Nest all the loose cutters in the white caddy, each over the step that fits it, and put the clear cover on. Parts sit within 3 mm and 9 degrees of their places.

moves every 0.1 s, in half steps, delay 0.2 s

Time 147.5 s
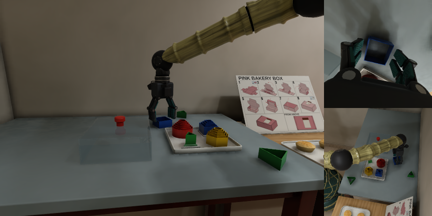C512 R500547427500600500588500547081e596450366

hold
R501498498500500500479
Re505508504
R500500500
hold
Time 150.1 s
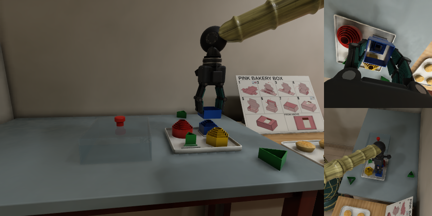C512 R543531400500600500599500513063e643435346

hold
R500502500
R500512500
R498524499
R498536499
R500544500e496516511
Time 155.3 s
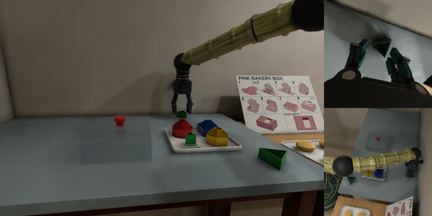C512 R525546458501600500599499513060e600458369

hold
R500500500500498500481
R500500500
hold
hold
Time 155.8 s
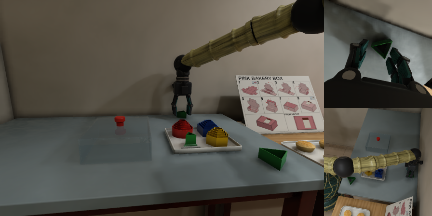C512 R525547458500600500599500514055e600459370

hold
R498500499500500500497
hold
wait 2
R501486496
R501472492500498500500
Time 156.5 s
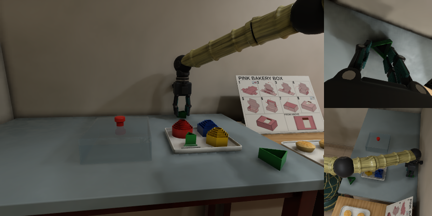C512 R525548458500600500599500514043e600460370

R499460472500494500500
R497458451500490500500
R497460427500488500500e547458478
R496466408500488500500e555456474
R496472398500486500500e554456471
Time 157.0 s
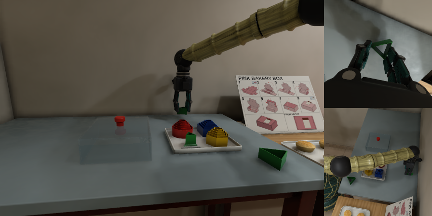C512 R525541452500600501598500518043e604453367

R495476393498484499500e552460471
R495480389497484501500e547464471
R495482387497482501500e545466471
R495480387498482499500e541470471
R495478387498482499500e537472472
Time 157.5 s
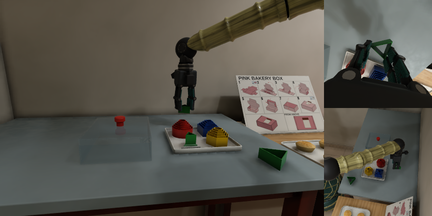C512 R524533425500600501595500531043e618442359

R495480389496482499500e532476475
R495482389496482499500e529478476
R496484391498482499500e526478477
R495484393498484499500e522478478
R495490401498486499500e516484482
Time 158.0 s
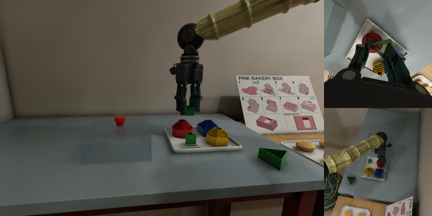C512 R523528395500600501588499547043e628434351

R496498417497488501500
R497510438497488501500
R497516457498490499500
R497516476498494499500
R497514489
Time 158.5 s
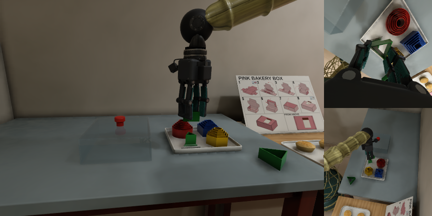C512 R522527371500600501581499558043e633430347

hold
hold
hold
hold
R500512500
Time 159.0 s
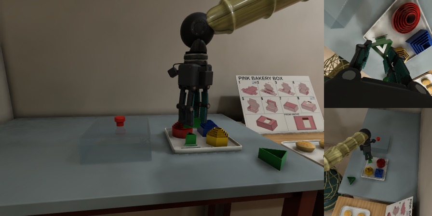C512 R522530368500600501580500561043e632430347

R499526502
R499536502e493516515
R498540499e492518516
R501542498e491516514
R501538498e490512511
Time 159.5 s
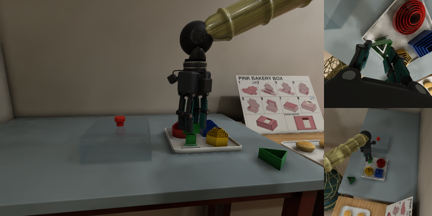C512 R522536368500600500580500560043e631431349

R500530500e495510509
R498522499
R500514500
R500506500
hold
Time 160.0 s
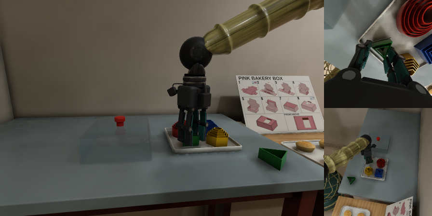C512 R522545368500600500580500560043e629435352

hold
R498502499500498500508
hold
R500500500500500500500
hold
R501492498
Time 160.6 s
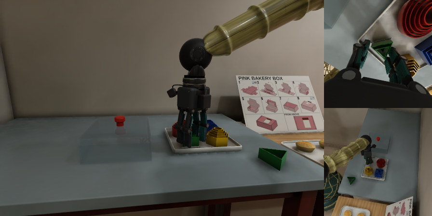C512 R522546368500600501579500561051e628435352

R499480497
R501462498500502500500
R505446497500504500500e518486483
R516446495500506500500e532488479
R537454489500510500500e547490471
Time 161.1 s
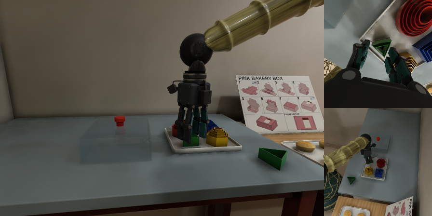C512 R522541368500600501580500560051e629433350

R561468480498514499517e568498466
R585482471498516499500e589508460
R599496467500518500500e604520454
R606508465501518498500e609532452
R606514465501520498500e612546448
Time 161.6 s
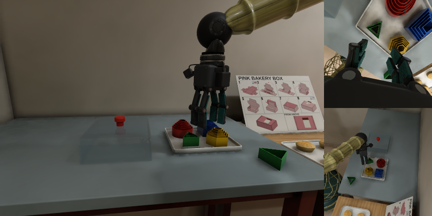C512 R535531364500600500585500552068e646432342

R606518465499522497500e612556446
R599520467499520497500e604564448
R587524472499518497500e589568453
R566526478499516497500e574574467
R545528483501512498500e554578484
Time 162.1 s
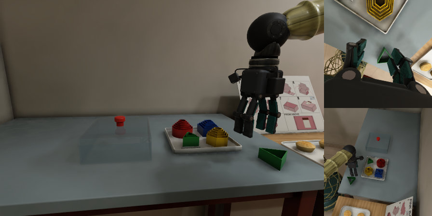C512 R563534355499600501594500535068e676446328

R528526490501510498500e534562492
R514520496e513534500
R503512497
hold
hold
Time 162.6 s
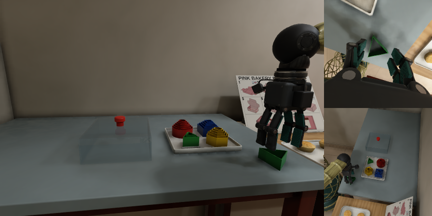C512 R575541352500600500597500525068e690463323

hold
R500510500500502500500
R500520500
R498524499
R498522499
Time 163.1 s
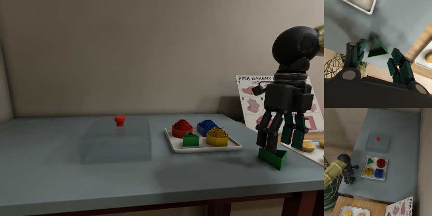C512 R575543351500600500597500525068e690464323

R498518499
R500512500
R500506500
hold
hold
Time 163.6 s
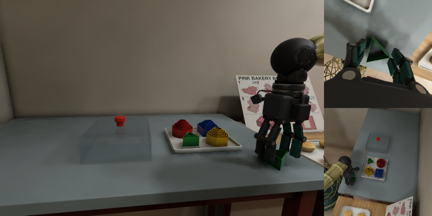C512 R575548351500600500597500525068e689464324

R498498499500500500480
hold
hold
hold
hold
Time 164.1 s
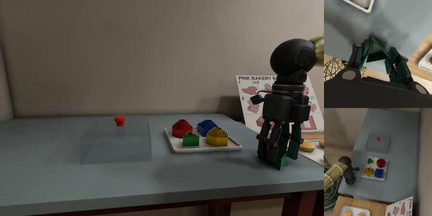C512 R575548352500600500597500525050e689464325

hold
R498488499500502500500
R496476501500506500500
R481464506500510500500
R464458513501516498500e465448518
R444458522501520498500
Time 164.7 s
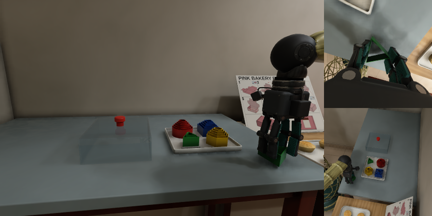C512 R574545352500600500598500522050e689463324

R429462525500522500500
R416464531499524502500
R411468534499526502500
R408472535500528500500e401438539
R408474535500530500500e401448537
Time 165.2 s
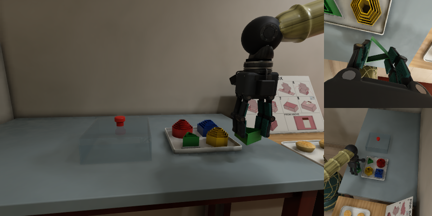C512 R556534359501600500600499501050e671444332

R408476535501530503500e403454531
R413478534501528503500e410460525
R423486529501524503500e419472522
R435496525502522501500e431480519
R453504520502518501500
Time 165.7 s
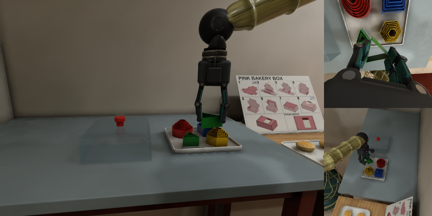C512 R532528368501600500597499475050e643429341

R468512515499516502500
R483514507499510502500
R493512502
R498506499502502501500
hold
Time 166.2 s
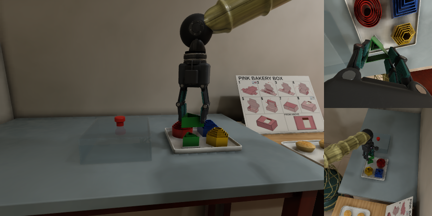C512 R523530372501600500593499462050e629426345

hold
hold
R500512500
R500526500
R500540500e493516515
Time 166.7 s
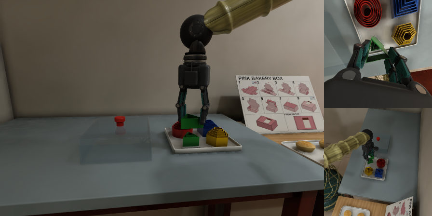C512 R522531372500600500592500461050e629425345

R500544500e492518516
R500546500e489516515
R498540499e489514513
R499532497
R501524498
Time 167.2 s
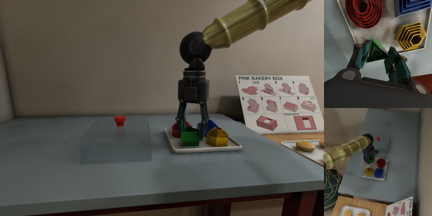C512 R523542372500600500592500461050e627429349

R500516500
R498508499
hold
hold
R500502500500502500509
hold
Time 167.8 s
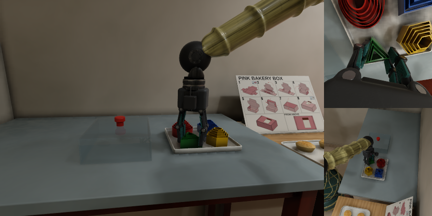C512 R523547372500600500592500461050e625431350

hold
hold
R501492498
R499478497
R498462499
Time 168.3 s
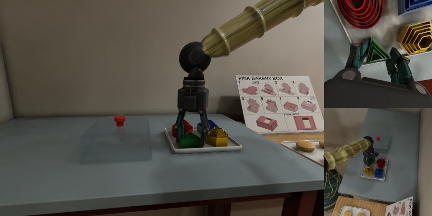C512 R523547372500600500592500461059e624431350

R497446501500498500500e517488487
R487442500e508488490
R468448502500498500500e483484494
R440456503500496500489e453482501
R415464502500494500500e428484508
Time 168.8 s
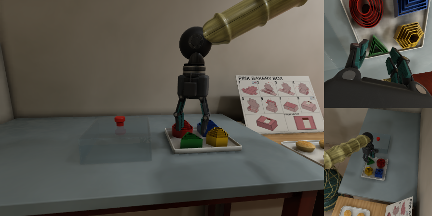C512 R522536372500600500592500461059e627428347

R400468503500494500500e410486512
R393474505500494500500e403492514
R389480504500492500500e401498514
R391482504500492500500e402502510
R398484504499494502500e411504509
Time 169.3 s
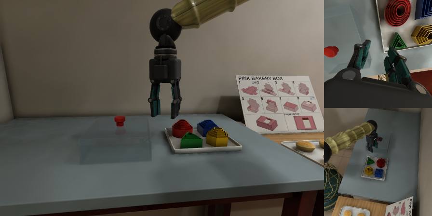C512 R499526373501600500594499466048e607423349

R408488504501494503500e420508505
R428496502502494501500e437510505
R447500501
R463504503499498502500
R479508501
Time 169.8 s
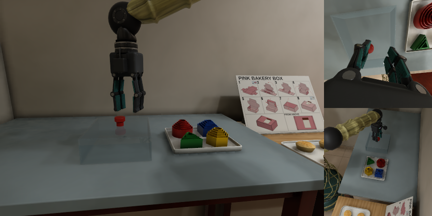C512 R474523373501600500596499472048e584425351

R492508499
R498504499502498501500
hold
R500500500500500500500
hold
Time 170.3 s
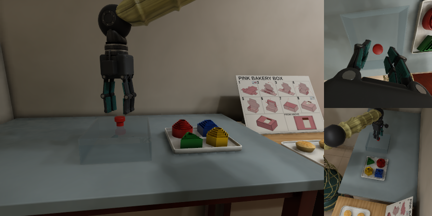C512 R468524374500600500596500473048e578426352

R500506500
R501516498
R501526498
R500528500e497514509
R498524499
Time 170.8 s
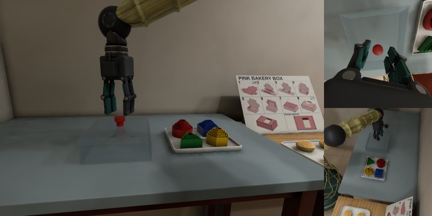C512 R468526374500600500596500473048e578427352

R500518500
R500510500
R500504500
hold
R501500498500500500476
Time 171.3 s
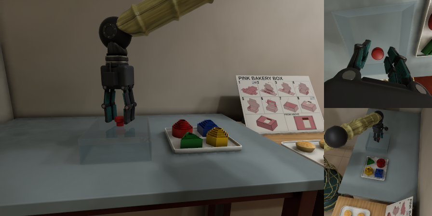C512 R468531374500600500596500473048e577429354

hold
hold
hold
hold
R498500499500500500492
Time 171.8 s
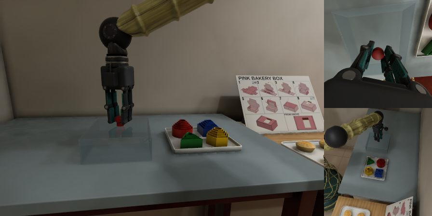C512 R468532374500600500596500473030e577429354

hold
hold
R500500500
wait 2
R500486500
R500472500500496500500
R508454501500482500500e522492497
R520442502500470500500e538494500
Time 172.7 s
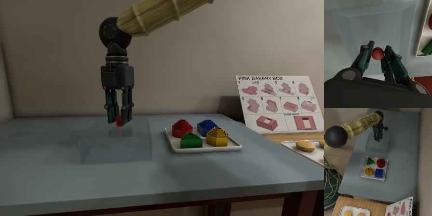C512 R468531374500600500596500473029e577429353

R537446508500466500500e552496502
R551454511500464500500e562498504
R561466512500462500500e570504504
R563474512500464500500e570508504
R563480514500464500500e568512504
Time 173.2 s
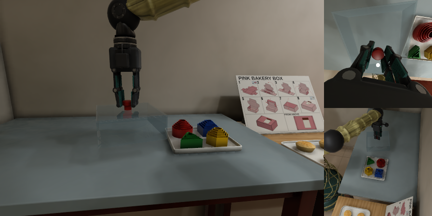C512 R476518375500600500600500500029e588427353

R559484513498464499500e562514504
R558488511498464499500e560516503
R556490510500464500500e558516502
R555490512501464498500e556516502
R553490511501464498500
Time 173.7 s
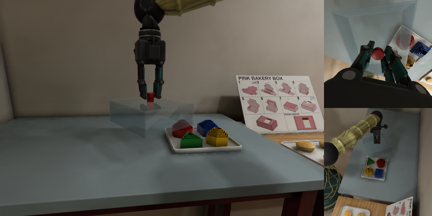C512 R492514379500600500594500534029e607431355

R553490511500464500500
R556488510500464500500
R558488511500464500500e558526498
R557490512498464499500
R557494512498464499500
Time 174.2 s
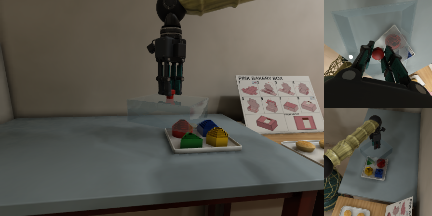C512 R508511382500600501576500564029e623435354

R559494511501464498500
R556496510501464498500
R551500511500464500500e550530495
R543510510500464500500
R534516507500468500500
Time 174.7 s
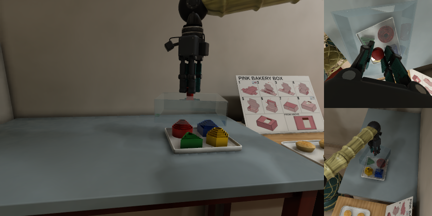C512 R524510386500600501549500587029e638441352

R518514502500478500500
R506510500500488500500
hold
hold
R501498498
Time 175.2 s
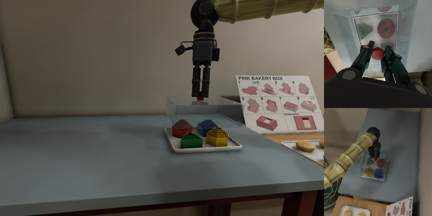C512 R531514387499600501526500596029e646447352

hold
hold
R498506499499500497500
R498518499497500495500
R498528499
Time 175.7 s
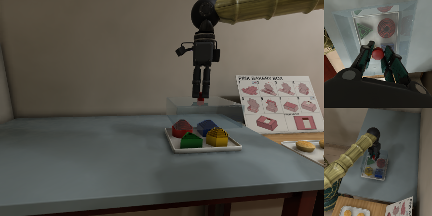C512 R532514387499600500526500596029e646448352

R498532499499500497500e494516511
R498532499
R498530499
R498524499
R501516498
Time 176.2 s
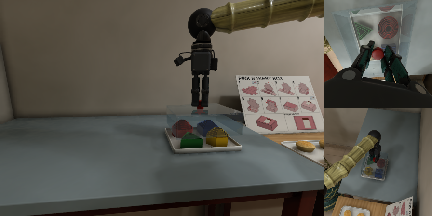C512 R531522388502600499526501596029e644450354

R501508498
R498504499
R495500503
R492500504
R496502501
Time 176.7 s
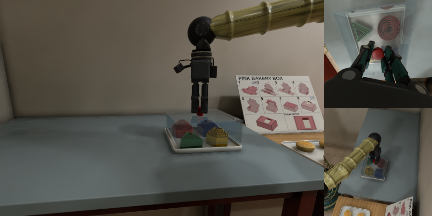C512 R531527388502600499526501596029e643451355

R501504498502500501500
R503508497503500503500
R504512495504500506500
R506512496
R505506497501500503500
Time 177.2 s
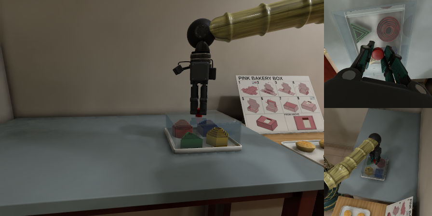C512 R531528388501600500526500596029e643452355

R501502496
hold
hold
hold
R498502499500500500513
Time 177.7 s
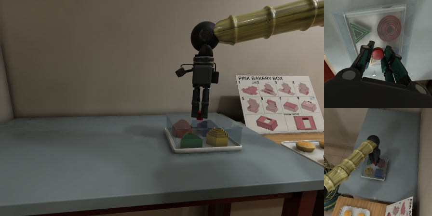C512 R532530387499600501527499596029e646453355

hold
R500500500
hold
R500492500
R498480499e503500499
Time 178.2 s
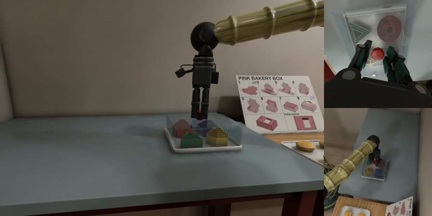C512 R532531388499600501527499596043e646453355

R499464497e504494495
R502448494e506484489
R506438483500500500540e512480483
R514438465500500500540e522480478
R523444444500500500540e532484473
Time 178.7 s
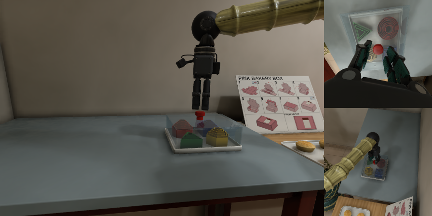C512 R532521387499600501526499596043e647451353

R530452428500500500540e542488469
R533464420500500500534e544494468
R529476423e541498471
R525486437e530502478
R518490451e524502485
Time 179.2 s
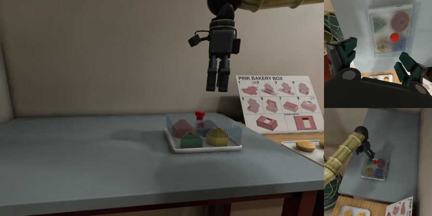C512 R539509370498600502526498596111e656447346

R513494466
R509498478
R504498489
hold
R499500497
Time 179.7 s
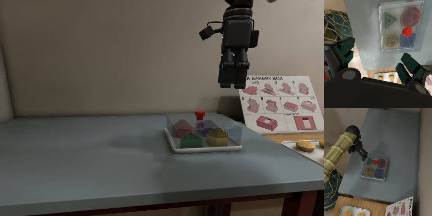C512 R543507359498600502526498596112e663448341

hold
R500500500
hold
hold
hold
